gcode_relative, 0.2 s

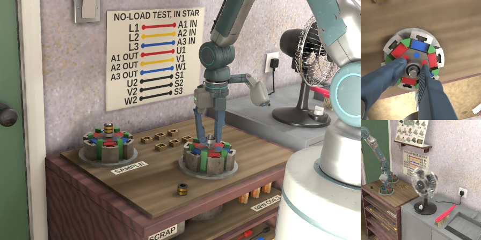R 474 -154 101, -4 -7 -100, -63 -77 7, 31. Camera -204 929 604, 56 -75 -34, -79 -61 6

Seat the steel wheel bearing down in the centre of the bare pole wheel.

G91 G1 X1.2 Y0.0 Z5.2 A-0.1 B0.3 C0.0 S0.1
